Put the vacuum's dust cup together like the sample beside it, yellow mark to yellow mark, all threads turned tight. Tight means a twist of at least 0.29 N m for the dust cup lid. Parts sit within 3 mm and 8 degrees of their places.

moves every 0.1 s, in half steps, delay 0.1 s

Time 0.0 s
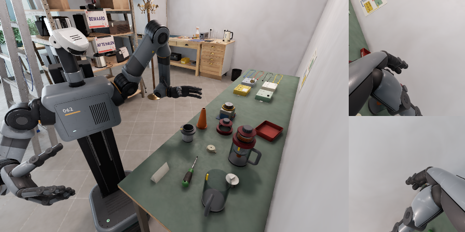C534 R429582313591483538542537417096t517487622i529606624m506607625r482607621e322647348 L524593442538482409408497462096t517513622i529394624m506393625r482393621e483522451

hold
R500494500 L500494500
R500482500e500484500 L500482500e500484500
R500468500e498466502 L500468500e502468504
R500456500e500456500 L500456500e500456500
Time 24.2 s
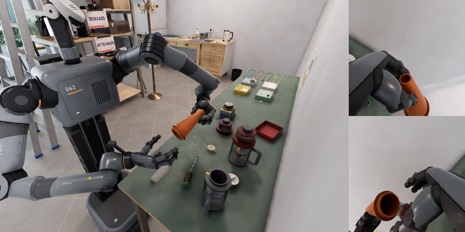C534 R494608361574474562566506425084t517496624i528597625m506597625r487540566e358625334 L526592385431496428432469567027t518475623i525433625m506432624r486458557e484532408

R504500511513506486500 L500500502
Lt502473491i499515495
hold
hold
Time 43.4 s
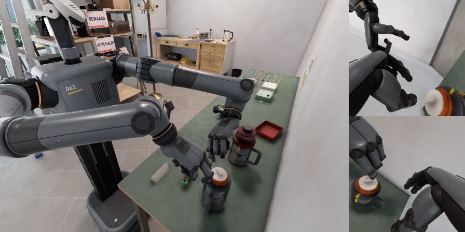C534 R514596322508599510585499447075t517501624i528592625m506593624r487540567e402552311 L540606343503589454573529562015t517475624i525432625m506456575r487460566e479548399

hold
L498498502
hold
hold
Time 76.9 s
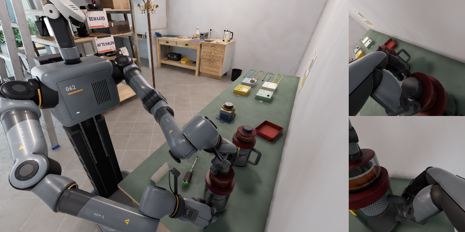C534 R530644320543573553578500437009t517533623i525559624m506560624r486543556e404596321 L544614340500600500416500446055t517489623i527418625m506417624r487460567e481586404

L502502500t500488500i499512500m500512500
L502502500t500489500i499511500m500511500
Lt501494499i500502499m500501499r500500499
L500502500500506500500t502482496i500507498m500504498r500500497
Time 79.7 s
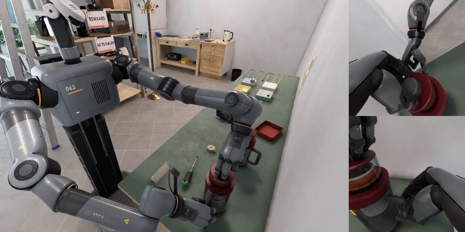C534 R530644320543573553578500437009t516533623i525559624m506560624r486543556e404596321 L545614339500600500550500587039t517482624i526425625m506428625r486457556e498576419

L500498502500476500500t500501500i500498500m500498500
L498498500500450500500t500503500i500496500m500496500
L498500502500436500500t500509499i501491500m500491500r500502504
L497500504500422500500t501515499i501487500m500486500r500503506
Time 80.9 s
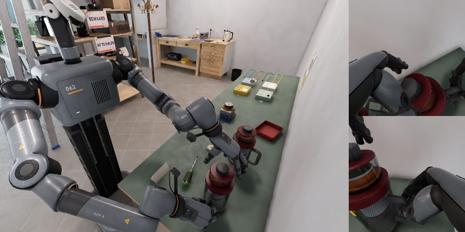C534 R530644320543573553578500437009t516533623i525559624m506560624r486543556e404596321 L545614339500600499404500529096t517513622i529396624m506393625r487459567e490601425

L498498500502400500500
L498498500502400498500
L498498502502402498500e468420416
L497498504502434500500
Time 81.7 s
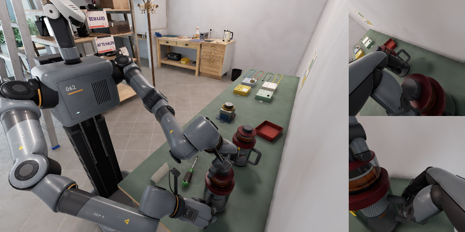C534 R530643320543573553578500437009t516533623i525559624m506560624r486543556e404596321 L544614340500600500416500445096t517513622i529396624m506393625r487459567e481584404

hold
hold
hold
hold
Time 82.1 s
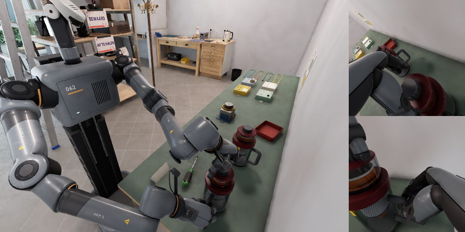C534 R530644320543573553578500437009t516533623i525559624m506560624r486543556e404596321 L544614339500600500416500446096t517513622i529396624m506393625r487459567e481585404

hold
hold
hold
Rm500488494
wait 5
L498514500t500491502i500502501m500502500
L498526502t500488502i499507501m500507500
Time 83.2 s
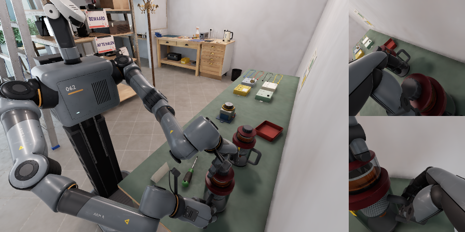C534 R530643320543573553578500437009t516533623i525559624m506560624r486543556e404596321 L544614339500600500416500446096t517513622i529396624m506393625r487459567e481585404

L500528502i499511501m500512500
L500522500498500500500t500493501i499510500m500512500
L500514502t500495500i500503499m500505500
L498506502t500501500i500497500m500504500
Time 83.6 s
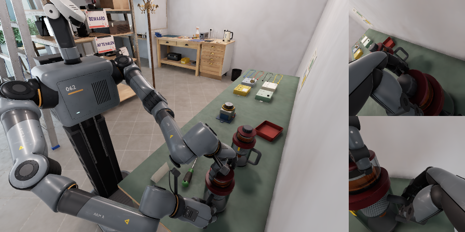C534 R530644320543573553578500437009t516533623i525559624m506560624r486543556e404596321 L544620339500600500416500446080t517502624i528406625m506405625r487459567e481587405

Lt500486501i500506501m500506500r500500499
L500502500500506500500t501471500i499515501m500513499r500500497
L500502500500542500500t502459496i498521500m500518498
L500502502500578502500m500518498r500500497
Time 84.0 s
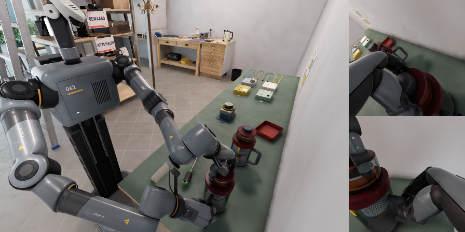C534 R530644320543573553578500437009t516533623i525559624m506560624r486543556e404596321 L544621339500600500413500451076t516498624i528406625m506407625r487459565e482592408

L499502504500596502500t503462496m500519498r500500497
L500504502500598500500t503465496m500518498e522556576
L500504500500598500500t503467497i499518500m500517498r500500497
L500504500500598500500t503469497r500500497
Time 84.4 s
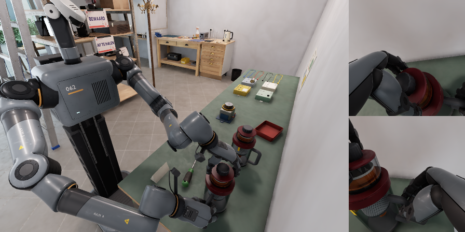C534 R530644320543573553578500437009t516533623i525559624m506560624r486543556e404596321 L544620340500600500402500519075t516497624i528406625m506407624r487459561e488604425

L500504500500598500500t503470498i499516501m500516499
L500504500500600502500t503473499i499515501m500514499r500499497
L500504500500598502500t502477499i499512501m500511499
L498504500500598502500t502479500
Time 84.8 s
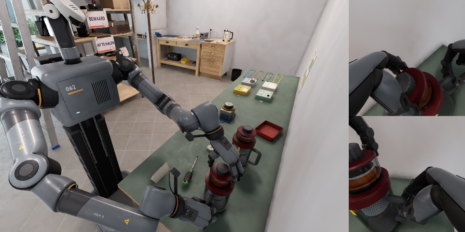C534 R530644320543573553578500437009t516533623i525559624m506560624r486543556e404596321 L545620340500600500440500580075t516498624i528406625m506407624r487459558e493603434

L498504498500598502500t502480500i499511501m500510500r500499499
L500504498500590502500t502482500i499510501
L500502498500556502500m500509500r500499499
L498502498500520502500i499509501m500508500
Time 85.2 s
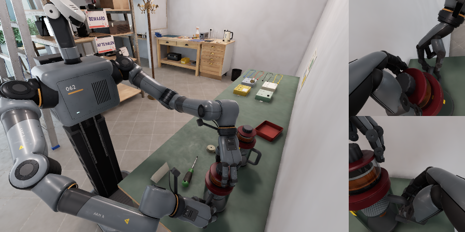C534 R530644320543573553578500437009t516533623i525559624m506560624r486543556e404596321 L545621340500600500504500600076t517499624i528406625m506407624r486458557e498594432

Lt501482501
R498498500 Lt501483501i499508501
L496504499500502500500t502483501m500507500
L498504500500516500500t502480500i499509501m500509500
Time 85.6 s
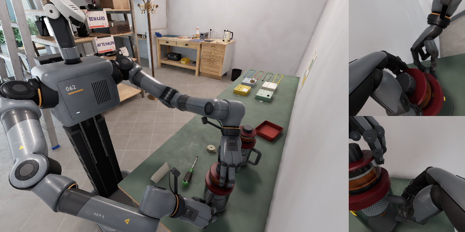C534 R530644320543573553578500437009t516533623i525559624m506560624r486543556e404596321 L545621339500600499508501600076t516499624i528406625m506407624r486457556e498594432

L498504502502528500500t502475500i499511501m500511500
R502500502 L500504500502534500500t502474500i499512501
L500504500502538500500t501475500
Rt505530487m500489496 L498504502502538500500t500476499i499513501m500512499
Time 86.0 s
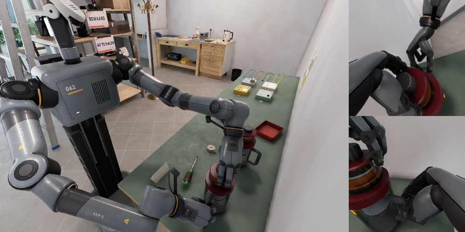C534 R530643320543573553578500437009t516533623i525559624m506559623r486543556e404596321 L545620339500600499528501596076t519498624i528406625m506407625r486457556e498587426

L496504501502536500500t498474499i499514501
L498504502502522500500t499473499i499515501m500513499
L496504501502510502500t498473499
Li499514501m500512499
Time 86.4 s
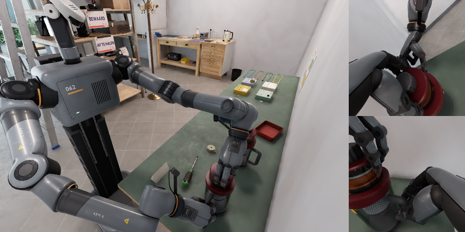C534 R530643320543573553578500437009t517533623i525558624m506559624r486543556e404596321 L545620339500600499545501589076t519499624i528406625m506408624r486457556e498581421

hold
R502500498
L498504502500512500500t497474499i499514501
L498504502500520500500
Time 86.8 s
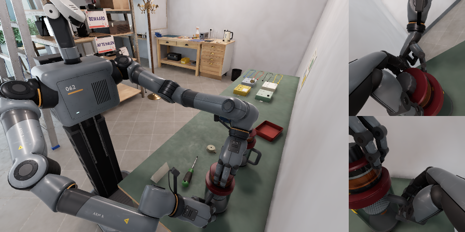C534 R530643320543573553578500437009t517533623i525558624m506559624r486543556e404596321 L545620339500600499548501588076t519499624i528406625m506408624r486457556e498580421

L496506501502522500500
L490508500504524501500e478424447
Rm500492496 L495504505502518500500e475426450
Lt496474499i500513501
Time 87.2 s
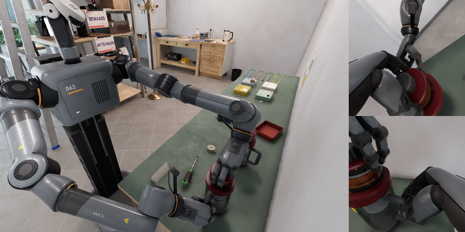C534 R530643321543573553578500437009t517532624i524558624m506557623r486543556e404596321 L545621339500600499558501582076t519499624i528406625m506407624r486457556e494566411

L497502505
hold
Lt495473498i500513500
Rt503532486m500493498 Li500513500
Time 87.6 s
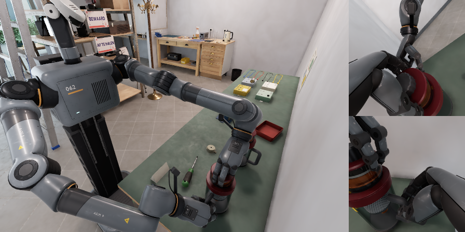C534 R530643321543573553578500437009t518532624i524557624m506558623r486543556e404596321 L545621339500600499558501582076t519499624i528406625m506407624r486457556e493566411

Rt502525491i499489496m500495499 L495504503502504500500t496480500i500510501m500510500
Rt500509498i500496499m500498500 L498504500502498500500t499493501i500503501m500504500e522530535
Rt500499500i500501500m500500499 L496502501502492500500t501501500i500500501m500500501e538558567
R500498498t500499500m500501500 L495500507502488502500t502501500i500499500m500499500e529552559
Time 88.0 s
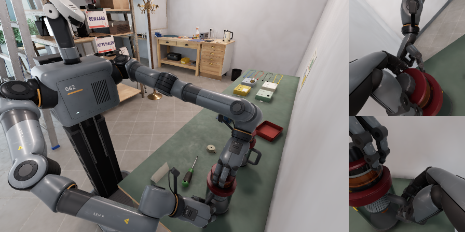C534 R530643320543573553578500437011t517530624i525558624m506558624r486543556e404596321 L545620338500600499554500584078t517500624i528405625m506406625r486457556e498572418

Rt500499500i500502500m500502500 L496498507500488502500t502502500i500498500m500498500
Rt500498500i500502500m500502500 L496494501i500498500m500498500
R496500497t500495499i501506500m500506500r500499502 L496486499500498500500t501506500i501494500m500494500r500501502
R495498495t500490499i501512500m500512500r500499505 L496464499t499510499i501494500m500487500r500501505
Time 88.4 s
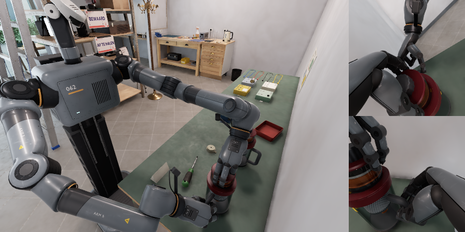C534 R530643320543573553578500437017t517528624i525562624m506561623r486543556e404596321 L545619339500600499550501587085t519503624i528401625m506402625r486458556e500576423

R493492493t500487499i502516500m500517501r500499505 L498444502t499509498i501493498m500487499r500503506
R488480487t500485500i502517500m500518501r500499505 L496424507m500493500r500502506
R482466478i501512500r500499505 L491416513t499502499m500500499r500501505
R475450471r500499505 L487424514m500502500r500500504
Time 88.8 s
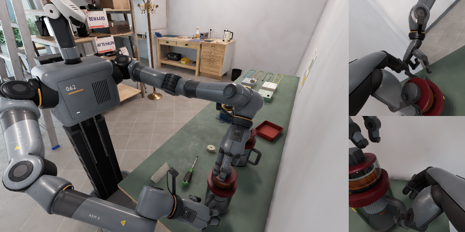C534 R528639317543573553578500437052t517512623i527580624m506581624r487541563e401594318 L544604340500600499549501587096t518512622i529398625m506391624r487460564e502572425

R470440465t499498500 L487442514m500502500
R475444471 L492468509r500500502
R484454480
R492474490
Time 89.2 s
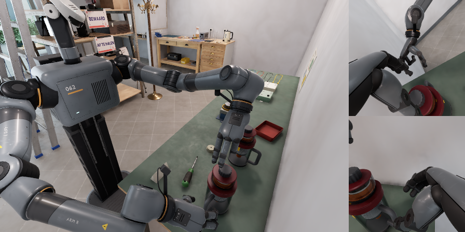C534 R522627311544573553578499437056t517510623i527582624m506583624r487541566e395588312 L542596342500600499549501587096t517513622i529398625m506393624r487460567e503571428

hold
hold
hold
hold
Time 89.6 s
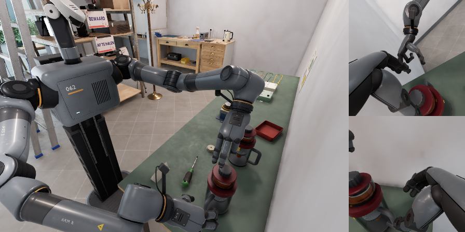C534 R522626310543573553578500437056t516510623i527582624m506583624r487541566e395588312 L542596342500600499550501587096t517513622i529398625m506393624r487460567e503570428

hold
hold
hold
hold
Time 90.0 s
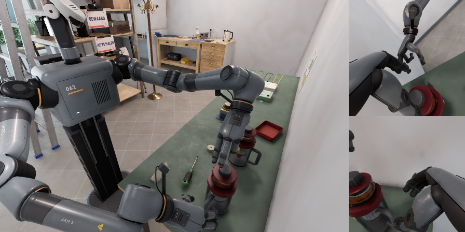C534 R522626310543573553578500437056t516510623i527582624m506583624r487541566e395588312 L542596342500600499550501587096t517513622i529398625m506393624r487460567e503570428

hold
hold
hold
hold
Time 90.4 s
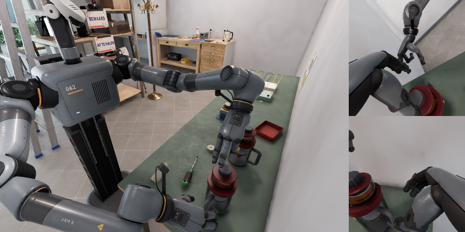C534 R522626310543573553578500437056t516510623i527582624m506583624r487541566e395588312 L542596342500600499550501587096t517513622i529398625m506393624r487460567e503570428

done
